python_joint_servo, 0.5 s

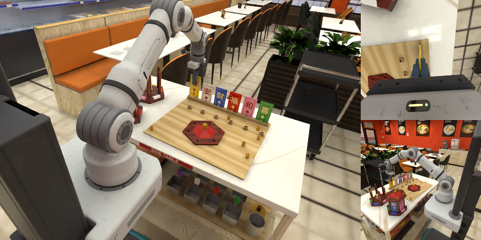R joints -4 52 68 0 60 -80, 737 50 1020, 0 0 -100, 100 -9 0, 2. Torso joints 606. Base. Camera -255 -366 1528, 73 36 -58, 48 -88 6
arm.servo_j([-0.075, 0.905, 1.184, -0.001, 1.047, -1.404])
arm.gripper.move(0.002)
torso.move(0.606)
base.move(0.000, 0.000, 0.000)

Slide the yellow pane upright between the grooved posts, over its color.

arm.servo_j([-0.147, 0.828, 1.113, -0.005, 1.195, -0.769])
arm.gripper.move(0.000)
